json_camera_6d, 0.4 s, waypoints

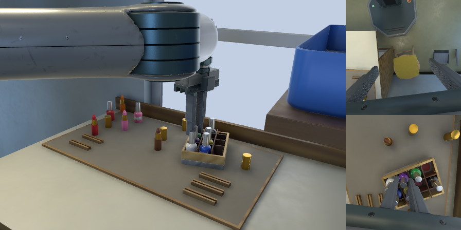R 60 41 813, -3 93 36, 70 -24 67, 23. L -626 -206 732, -3 93 36, -92 -17 34, 128. Base. Camera 419, 3 -93 -36
{"right": {"position": [0.060, 0.041, 0.813], "rotation": [-0.713, -0.268, 0.647, 0.700, -0.238, 0.673], "gripper": 0.023}, "left": {"position": [-0.626, -0.206, 0.732], "rotation": [-0.379, 0.323, -0.867, -0.925, -0.166, 0.342], "gripper": 0.128}, "base": [0.000, 0.000, 0.000]}

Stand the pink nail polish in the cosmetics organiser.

{"right": {"position": [0.052, -0.025, 0.802], "rotation": [-0.779, -0.245, 0.577, 0.626, -0.264, 0.733], "gripper": 0.023}, "left": {"position": [-0.626, -0.206, 0.732], "rotation": [-0.379, 0.323, -0.867, -0.925, -0.166, 0.342], "gripper": 0.128}, "base": [0.000, 0.000, 0.000]}
